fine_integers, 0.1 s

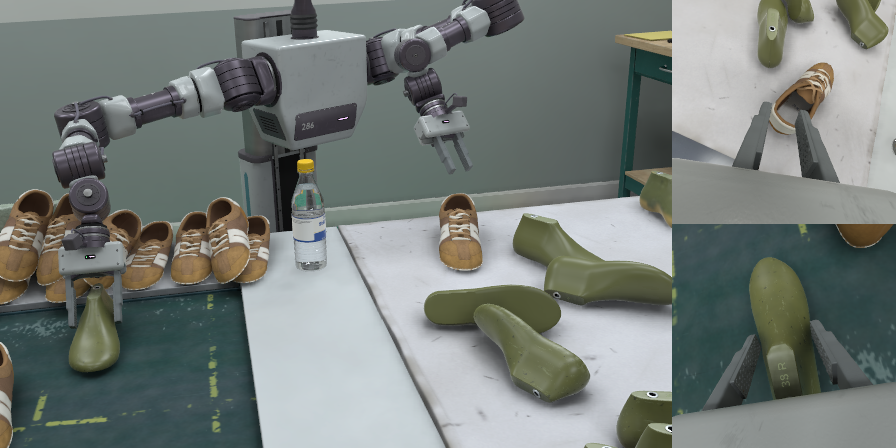R 415 -712 14, 55 -27 -79, -45 -90 0, 66. L 497 92 142, 71 -14 -69, -21 -98 -1, 32. Camera 1683 -1073 644, -77 54 -35, 58 81 -4
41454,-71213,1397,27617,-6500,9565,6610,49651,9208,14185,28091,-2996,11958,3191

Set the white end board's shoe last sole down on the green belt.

41512,-71120,1635,27589,-6488,9618,5642,49612,9296,14133,28087,-2992,11949,3191
